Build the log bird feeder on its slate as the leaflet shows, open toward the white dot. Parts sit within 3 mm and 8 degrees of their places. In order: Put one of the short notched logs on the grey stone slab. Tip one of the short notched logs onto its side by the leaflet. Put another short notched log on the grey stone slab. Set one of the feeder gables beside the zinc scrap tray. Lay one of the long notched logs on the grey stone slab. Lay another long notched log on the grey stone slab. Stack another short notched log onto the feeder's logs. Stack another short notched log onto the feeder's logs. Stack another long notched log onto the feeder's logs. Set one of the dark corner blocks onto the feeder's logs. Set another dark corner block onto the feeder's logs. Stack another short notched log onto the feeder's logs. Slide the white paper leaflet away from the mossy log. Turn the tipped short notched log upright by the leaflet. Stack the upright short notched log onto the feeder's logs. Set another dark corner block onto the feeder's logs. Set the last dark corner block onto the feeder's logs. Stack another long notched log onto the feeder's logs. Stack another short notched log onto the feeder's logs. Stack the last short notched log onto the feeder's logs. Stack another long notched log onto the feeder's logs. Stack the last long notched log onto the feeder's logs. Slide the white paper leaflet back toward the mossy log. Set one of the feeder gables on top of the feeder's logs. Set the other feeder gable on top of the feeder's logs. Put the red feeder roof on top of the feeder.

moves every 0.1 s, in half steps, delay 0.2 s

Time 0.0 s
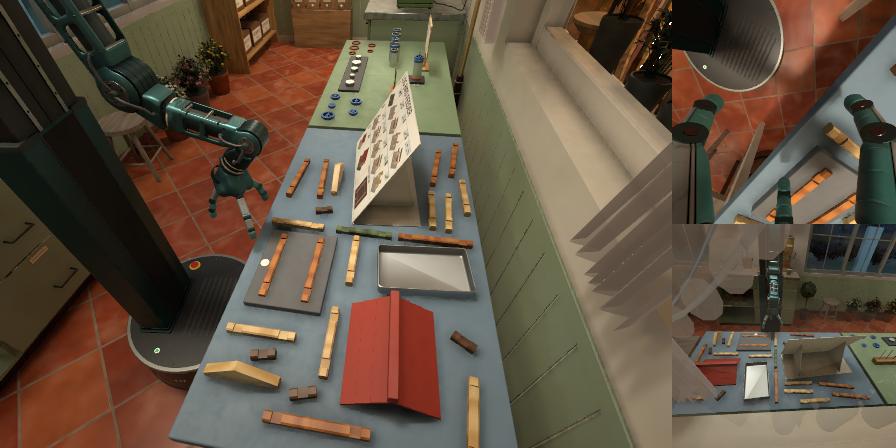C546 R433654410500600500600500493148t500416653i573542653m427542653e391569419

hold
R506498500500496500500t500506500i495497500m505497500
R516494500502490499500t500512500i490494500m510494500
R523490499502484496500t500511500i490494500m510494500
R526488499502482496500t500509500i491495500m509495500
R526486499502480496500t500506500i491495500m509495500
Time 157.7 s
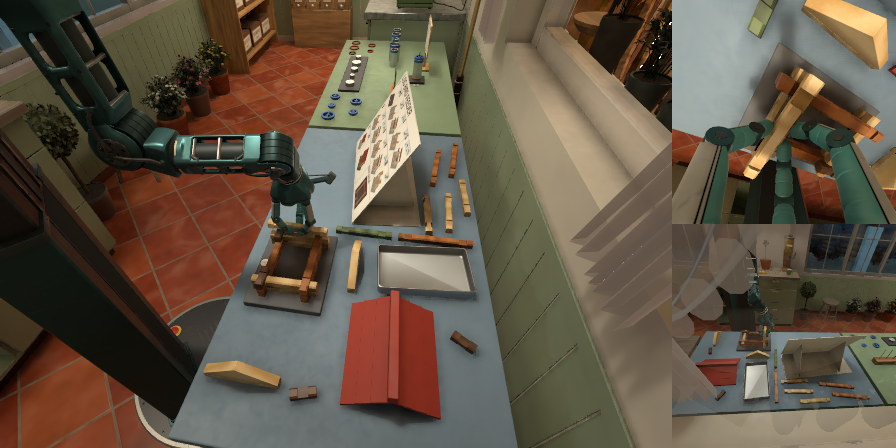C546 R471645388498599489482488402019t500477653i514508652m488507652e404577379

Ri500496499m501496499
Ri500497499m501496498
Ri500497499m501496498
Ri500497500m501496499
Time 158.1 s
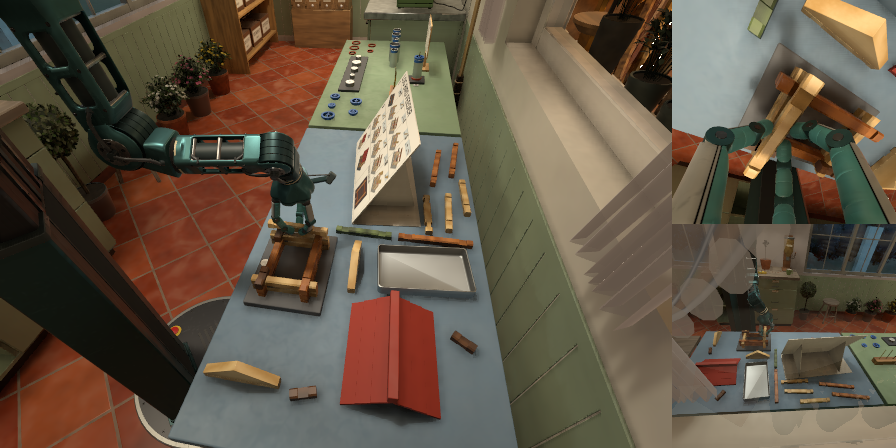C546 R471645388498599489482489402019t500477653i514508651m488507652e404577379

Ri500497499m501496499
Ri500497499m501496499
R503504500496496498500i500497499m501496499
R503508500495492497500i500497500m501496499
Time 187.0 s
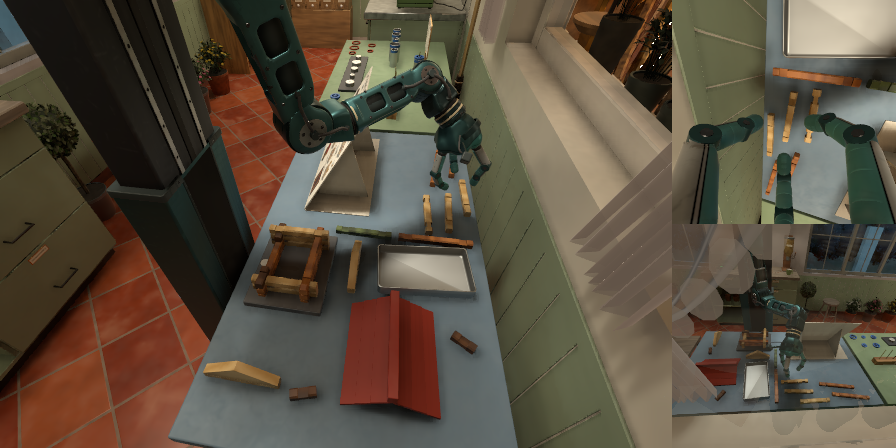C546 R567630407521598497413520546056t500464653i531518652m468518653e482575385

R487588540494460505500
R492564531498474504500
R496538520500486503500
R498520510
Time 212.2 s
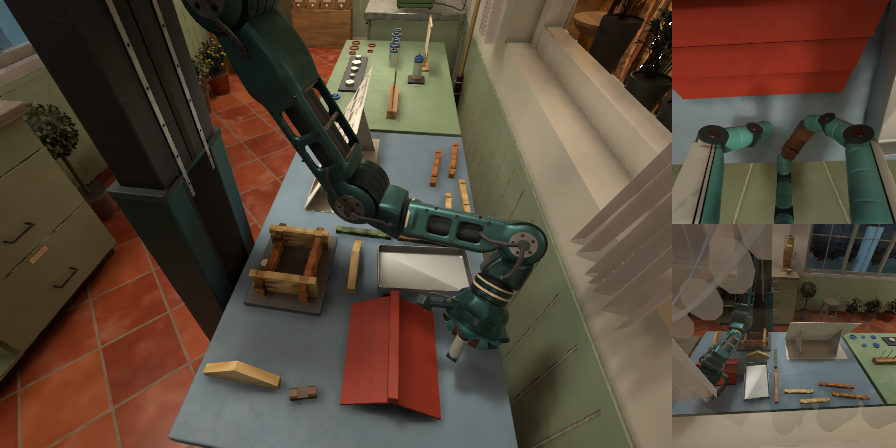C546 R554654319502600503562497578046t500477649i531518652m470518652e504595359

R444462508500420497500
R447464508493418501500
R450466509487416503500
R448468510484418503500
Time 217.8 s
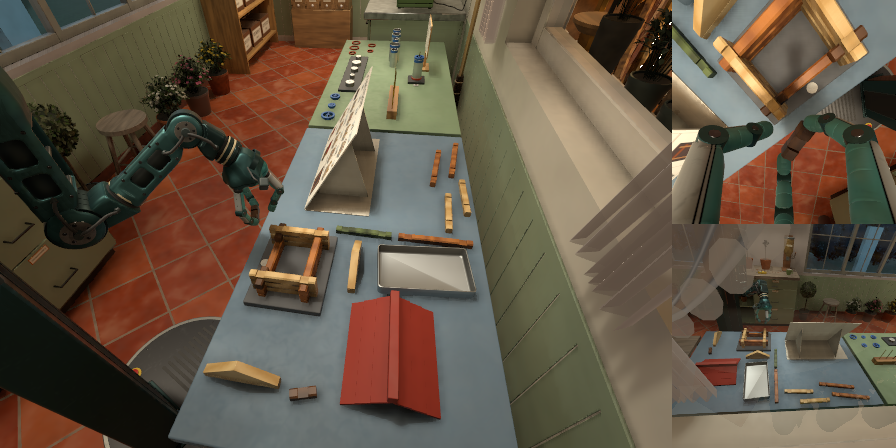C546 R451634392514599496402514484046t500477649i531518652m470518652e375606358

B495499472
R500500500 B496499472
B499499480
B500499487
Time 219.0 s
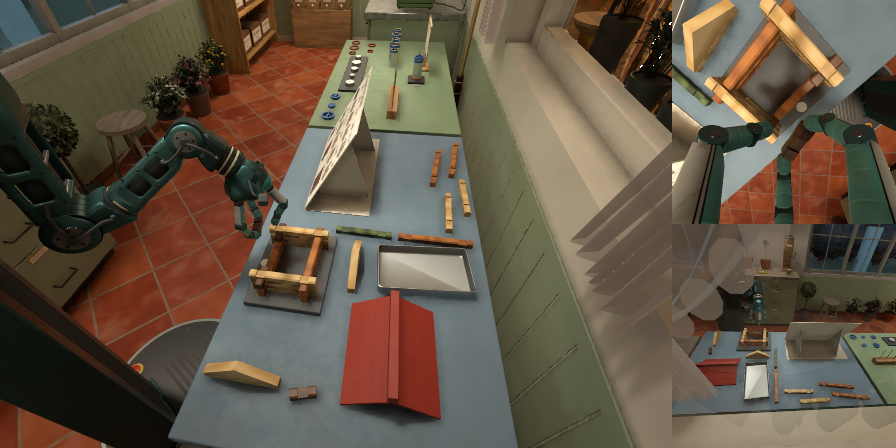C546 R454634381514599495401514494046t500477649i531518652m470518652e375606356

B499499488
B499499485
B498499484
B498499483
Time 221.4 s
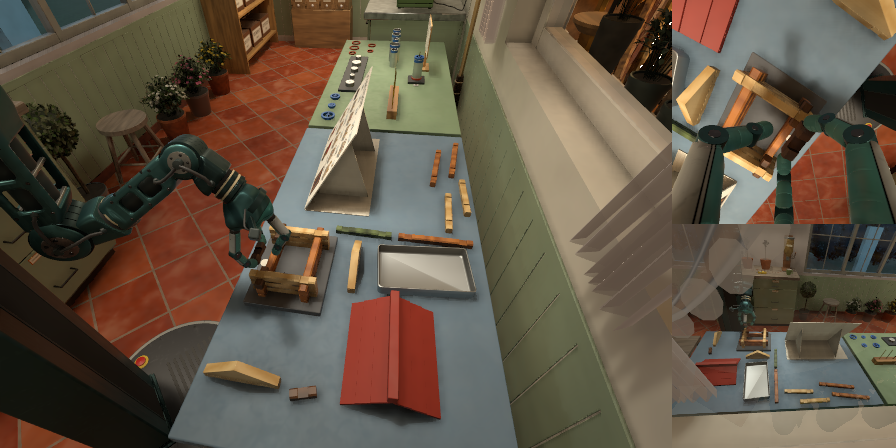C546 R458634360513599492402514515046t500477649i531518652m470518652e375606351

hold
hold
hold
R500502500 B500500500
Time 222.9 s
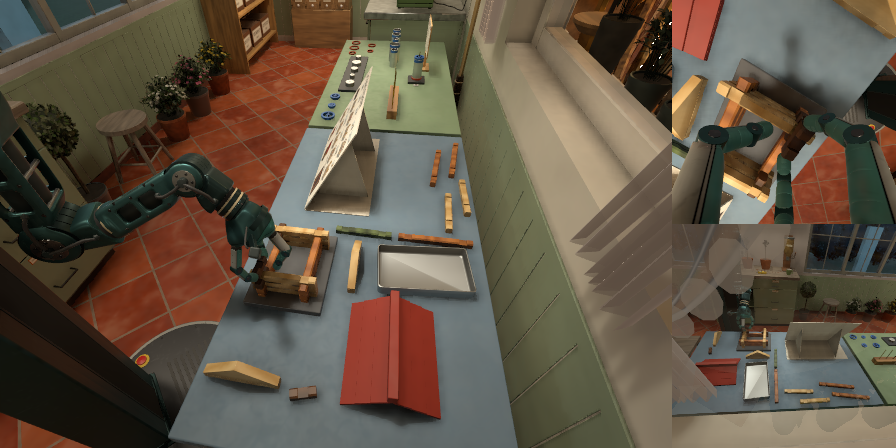C546 R457642357512599492403514518046t500477649i531518652m470518652e371606350

R503504497500500503500
R505510496501500504500
R503512497501500504500
R502510499
R500506500
R500504500
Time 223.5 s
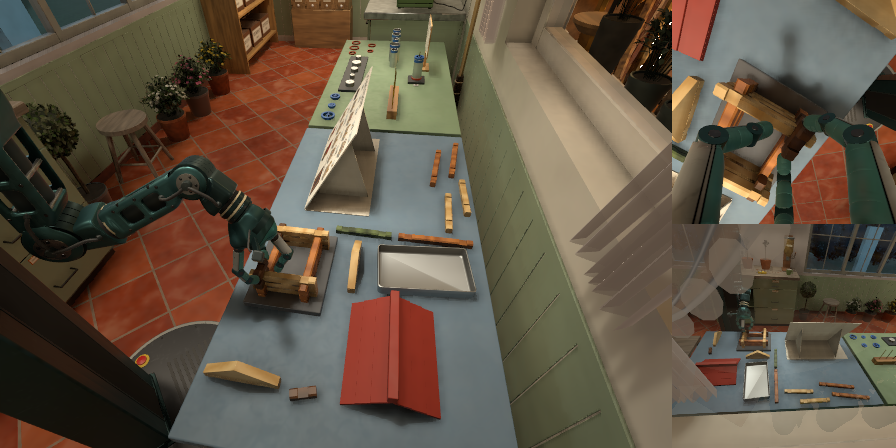C546 R458644357510599492402511518046t500477649i531518652m470518652e373606351

R497504497
R496502493
R493502495
R494502500
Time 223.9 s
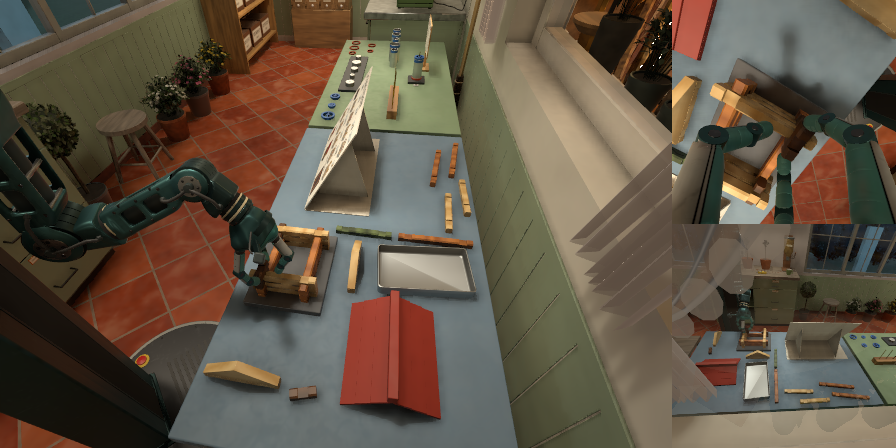C546 R458645356510599492402511517046t500477649i531518652m470518652e372606351

R497502503
R501504504
R504504505
R507504502
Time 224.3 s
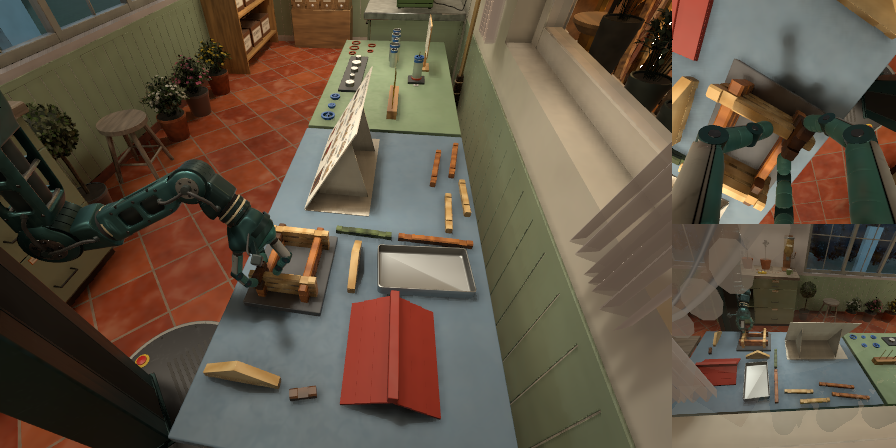C546 R457645356510599492402511518046t500477649i531518652m470518652e371606351

hold
hold
hold
hold
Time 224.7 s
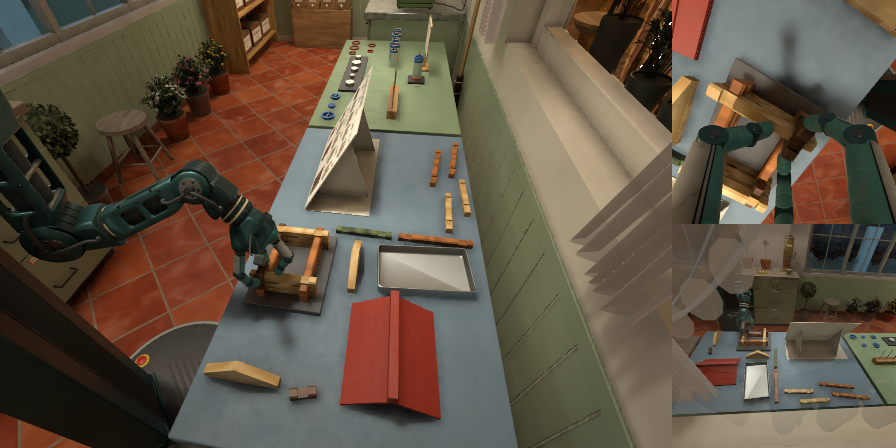C546 R458646356510599492402511518046t500477649i531518652m470518652e372606351

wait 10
R500500500
R501498502t500499500
Rt500495502i489494497m510494497
Rt500488503i498499499m502499499
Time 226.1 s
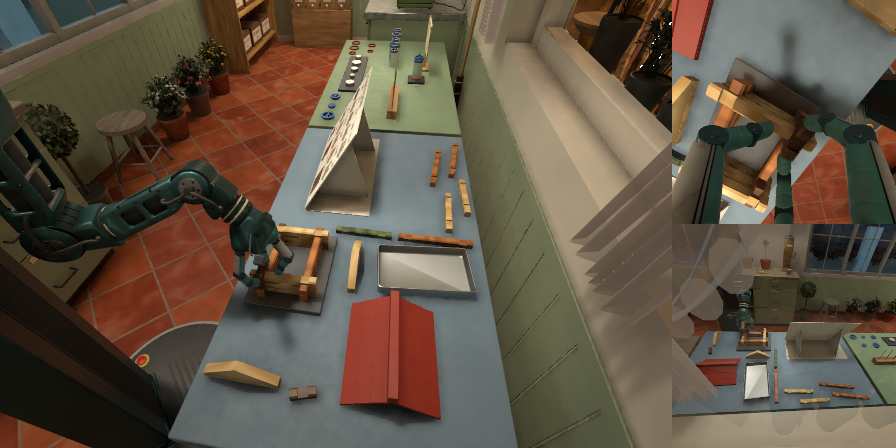C546 R458646356510599492402511518046t500477649i531518652m470518652e372606351

Rt500484503i504503500m495503500
Rt500487502i505503501m495503501
Rt500493501i505503501m495503501
Ri503501500m498501500
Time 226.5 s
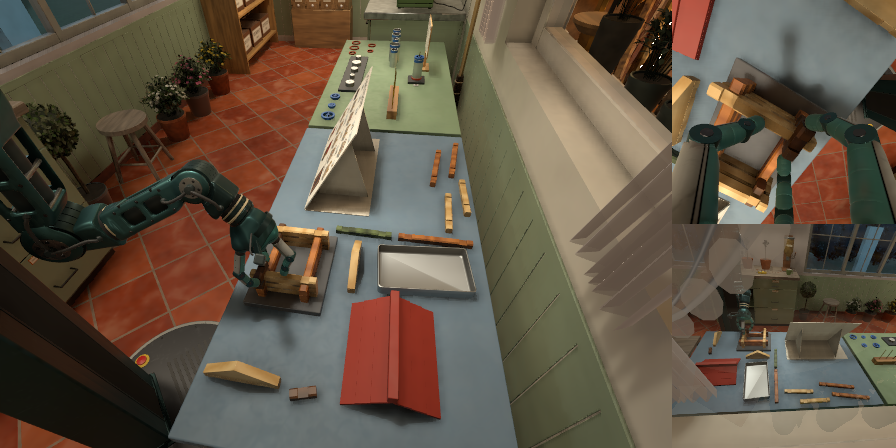C546 R458645357510599492402511517062t500461652i534520652m466520652e372606351

hold
R498498501t500497500i502501500m498501500
R500482500t500495500i504502500m496502500
R502466496500502500500
R510458478504510502500
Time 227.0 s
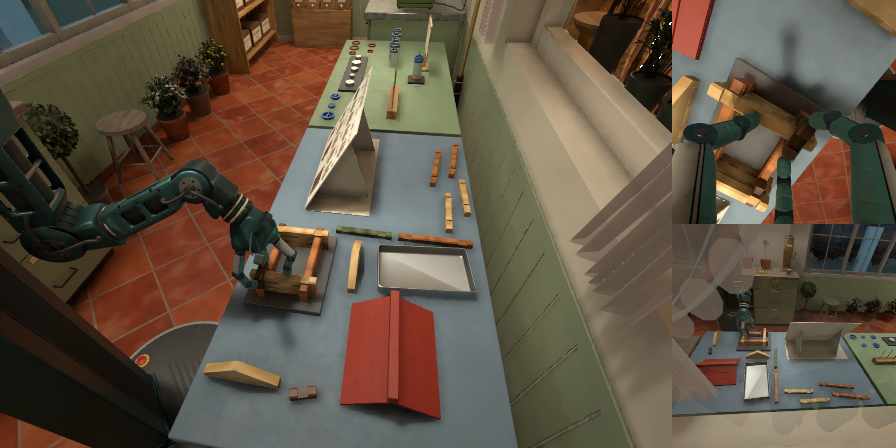C546 R458645357510599492402511518069t500457653i537521652m463521652e372606351

R518464456508524504500
R529482426510544505500
R538500402509562508500
R540516393509574508500
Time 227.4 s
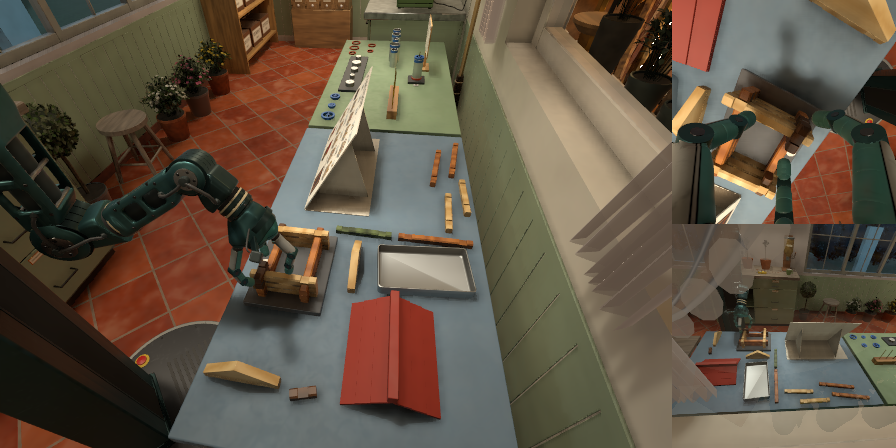C546 R460637350508600495405509530075t500454653i540523652m460523652e380606352

R537528395508580506500
R534536395507584505500
R533538393505584503500
R535540389503578503500
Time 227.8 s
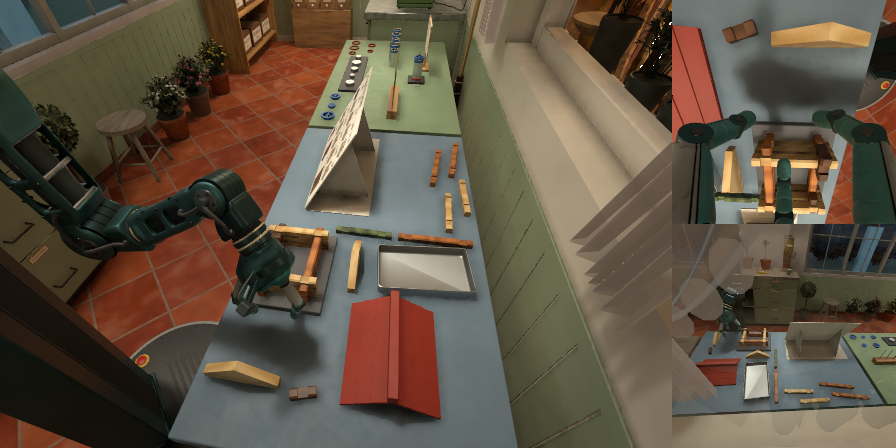C546 R468642329501600501434500575075t500454653i540523652m460523652e396605350

R537540390498568501500
R534534401496548501500
R528528419493530501500
R519520445493514501500
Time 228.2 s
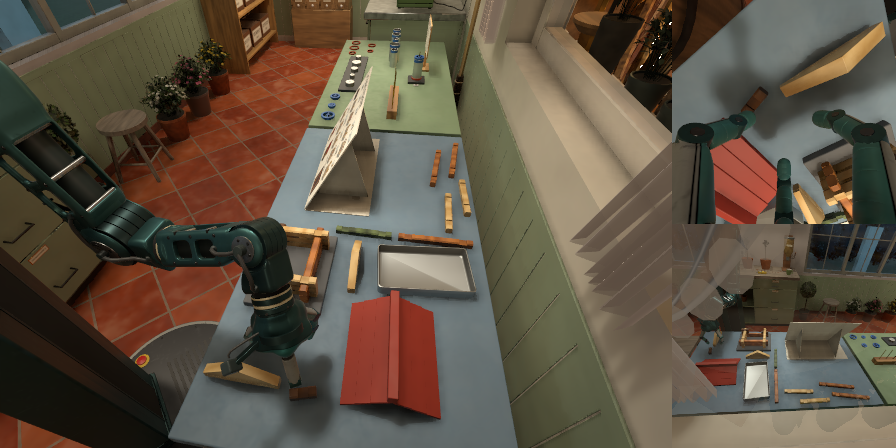C546 R475650306500600503481497598075t500454653i540523652m460523652e411599341

R511512467494506500500
R505506485
hold
hold
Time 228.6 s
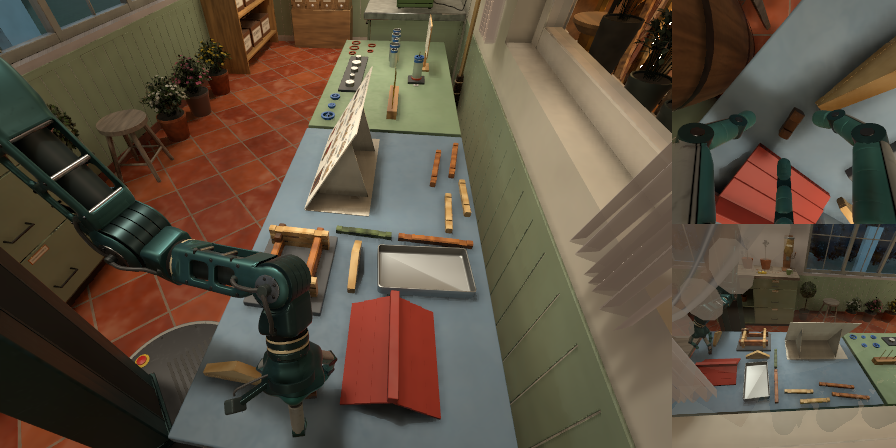C546 R479653295500600500491500600075t500454653i540523652m460523652e416596337

hold
hold
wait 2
R500518500t500502500i498499500m502499500
R499536498503500500500t500506499i492496499m507496499
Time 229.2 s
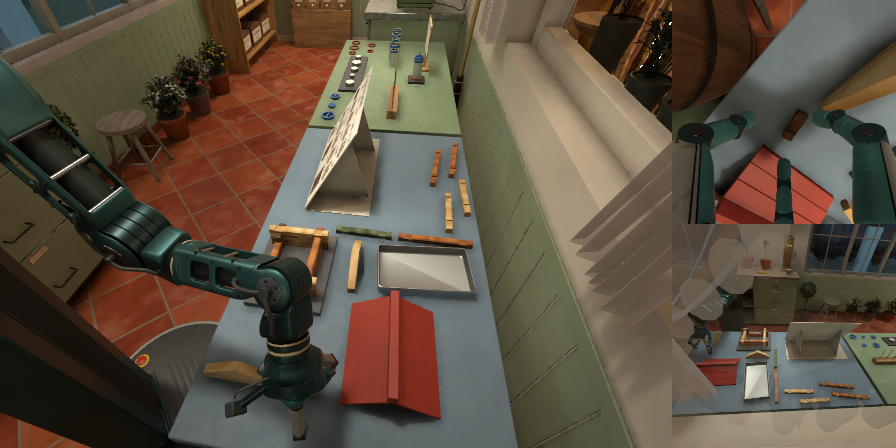C546 R479653295500600499490501600075t500454653i540523652m460523652e416597338

R497540500t500502500i498499500m502499500
R500536500t500506499i493496499m507496499
R500526500t500501501i499499501m501499501
R500516500t500507500i494497500m506497500
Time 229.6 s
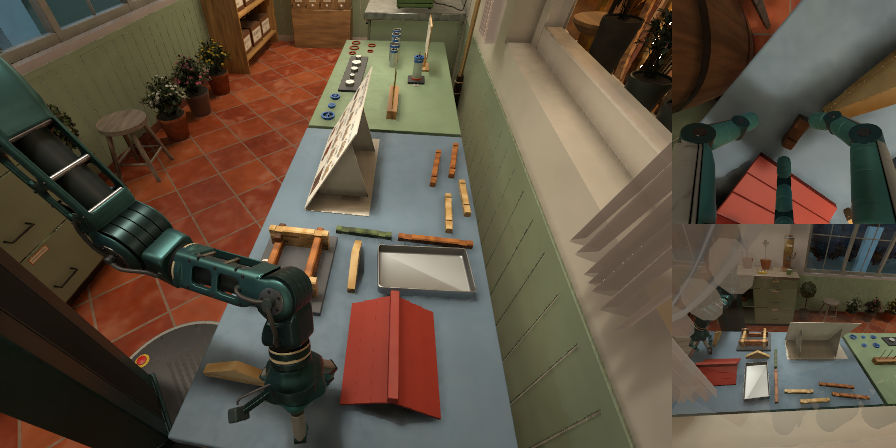C546 R479660295500600501490499600067t500458652i536521652m464521652e417596337

Rt500510501i492495501m508495501
R500502500t500505499i494497499m506497499
Rt500506497i489494496m511494496
Rt500508496i483490493m516491493
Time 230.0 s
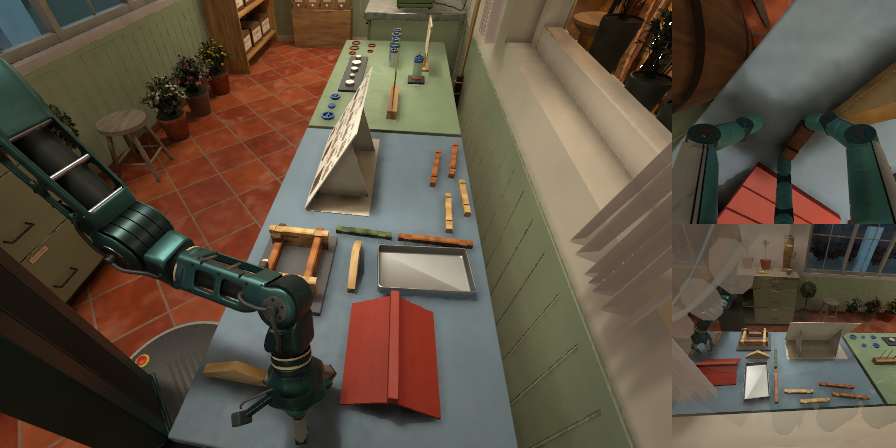C546 R479663295500600501491499600054t500467653i532518653m469518653e417596337

Ri484491494m516491494
Rt500504499
hold
hold
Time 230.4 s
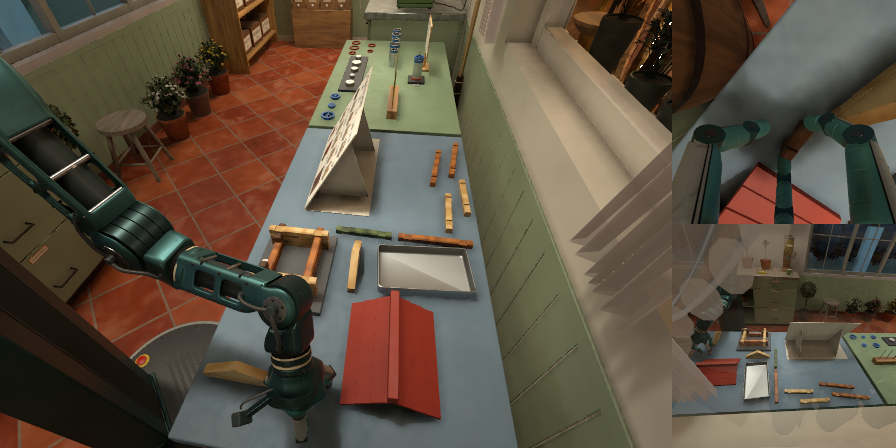C546 R479663295500600501491499600047t500475649i531518652m470518652e417596337

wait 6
R500482500
R500462503500498500500
R497450518500494500500
R495446538500490500500
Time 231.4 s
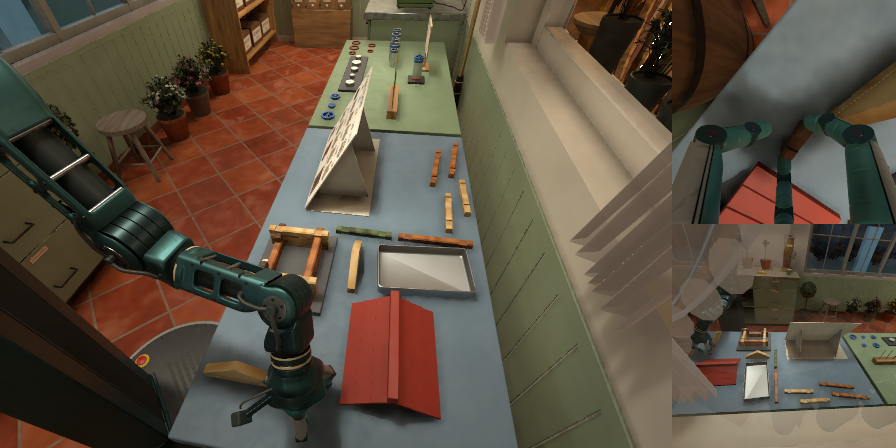C546 R479661295500600500490500600047t500475649i531518652m470518652e416596337

R490446569501478502500
R488448597501466502500
R485456615500456503500
R483462622498448501500
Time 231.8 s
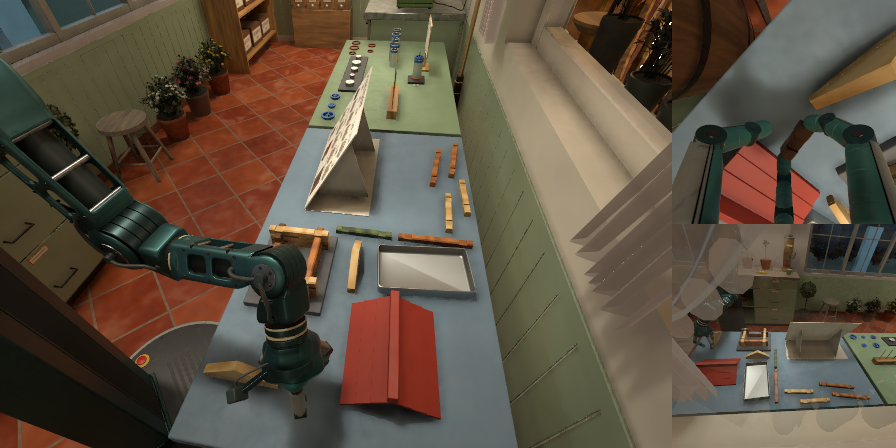C546 R478649305500600501478499598047t500475649i531518652m470518652e410600343

R481466626498442501500
R483470628496438501500
R483474628494436500500
R481478629493434498500
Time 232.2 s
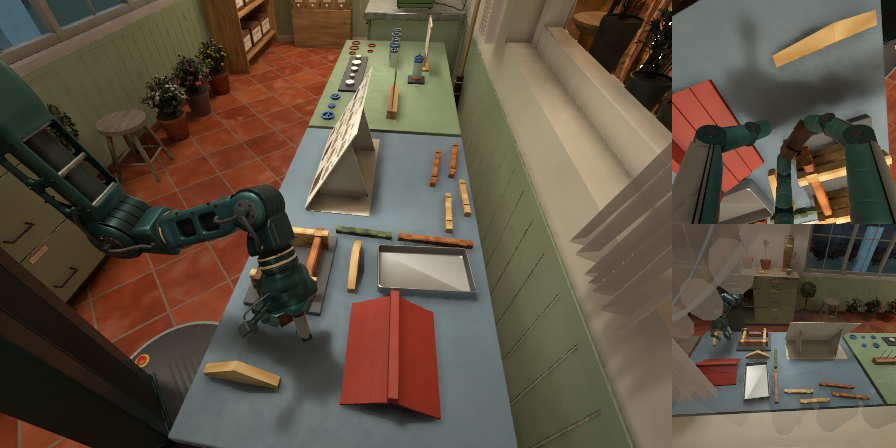C546 R474641331500600498443501582047t500475649i531518652m470518652e400604352

R479484630492436496500
R479490630492440494500
R479498630494446492500
R477508627496456493500
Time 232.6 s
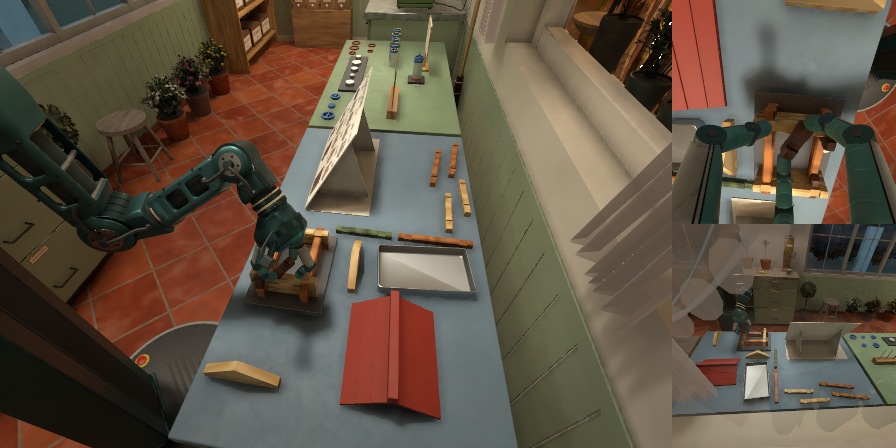C546 R470637358504600492413508548047t500475649i531518652m470518652e392605356

R478518616499466496500
R481524598500478497500
R487524571502488499500
R490520547
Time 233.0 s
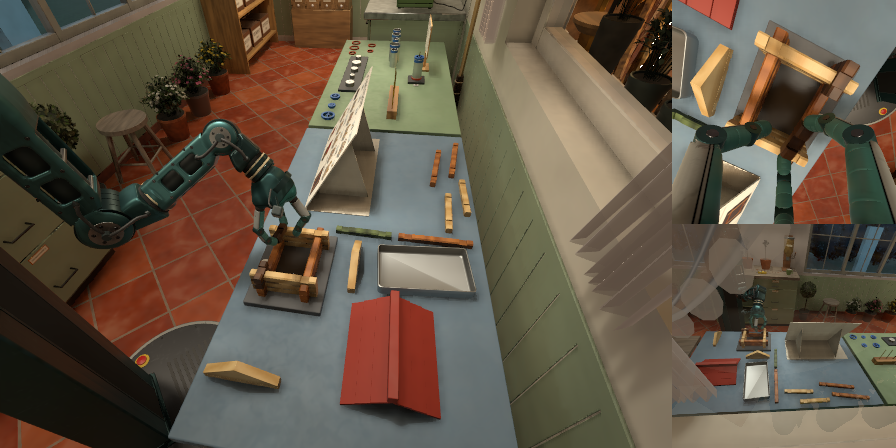C546 R465639383511599490403513521047t500475649i531518652m470518652e389605359

R495512525
R498504510
R498502501500498500500
hold
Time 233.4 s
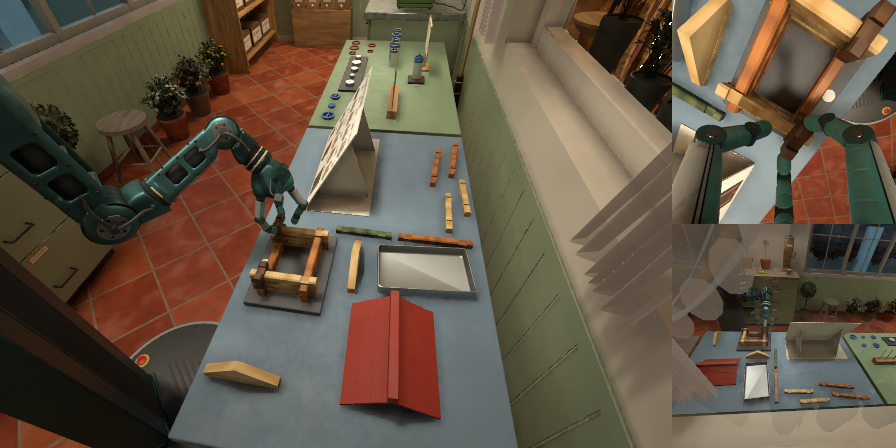C546 R464642391512599491402514518047t500475649i531518652m470518652e389605360

R500500500
hold
hold
R504504499503502503500
R506508498504502505500
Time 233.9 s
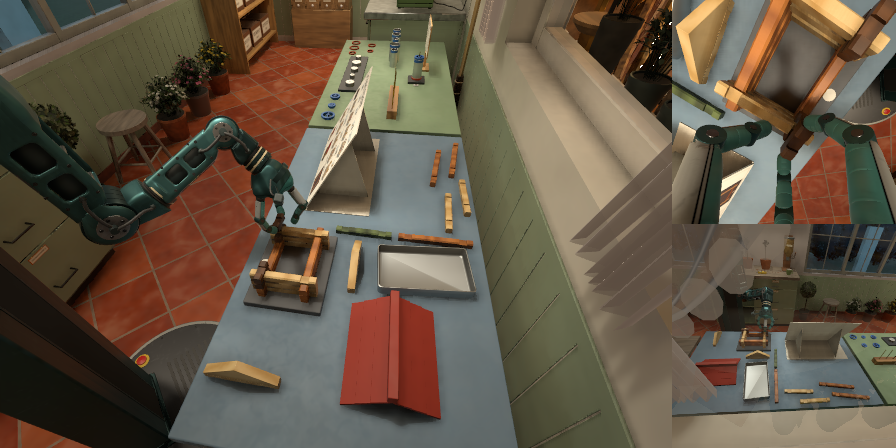C546 R463642391512599491402514517047t500475649i531518652m470518652e389605360

R504510499
R502510499501500502500
R500508500
R499506498
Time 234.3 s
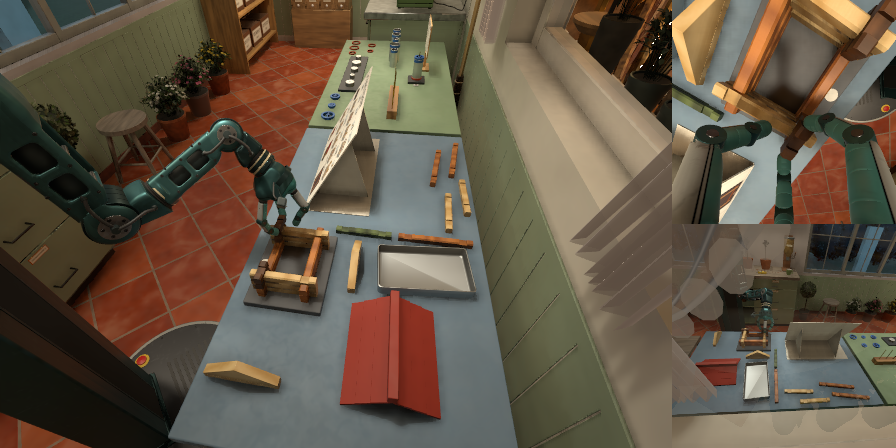C546 R464644391510599493402511518047t500475649i531518652m470518652e390605360

R496504495
R496502493
R495502497
R494502500
